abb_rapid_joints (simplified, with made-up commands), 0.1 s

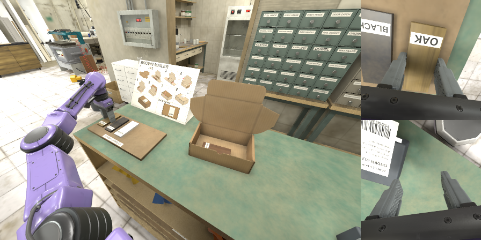R joints 156 53 56 120 -12 -113 48, 371 -201 147, 0 0 -100, -70 71 0, 66. L joints 115 82 77 52 -50 -127 18, 401 723 29, 0 0 -100, -6 100 0, 48. Torso joints 616. Base. Head 35 36. Camera 122 50 467, 66 46 -59, 57 -82 0
T_ROB_R: MoveAbsJ [155.6,53.4,55.5,119.9,-11.8,-113.5,48.4], v10, fine, tool0;
T_ROB_R: g_MoveTo 66.1;
T_ROB_L: MoveAbsJ [114.8,82.2,77.4,52.3,-49.8,-126.8,17.5], v10, fine, tool0;
T_ROB_L: g_MoveTo 48.0;
Set_torso [615.8];
Set_base [0.0,0.0,0.0];
Set_head [34.8,36.2];

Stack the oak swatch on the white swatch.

T_ROB_L: MoveAbsJ [115.1,82.1,77.5,52.2,-49.6,-127.5,17.9], v20, fine, tool0;
T_ROB_L: g_MoveTo 43.4;
